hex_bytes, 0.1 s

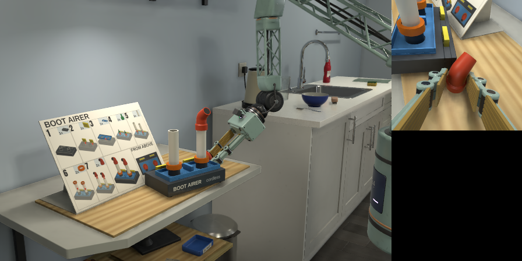R 55 477 1457, -70 64 -31, -40 0 92, 42. Base. Camera 518, 0 24 97, 100 0 0

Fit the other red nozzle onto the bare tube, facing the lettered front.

8BC8027978348067D5D02800800800
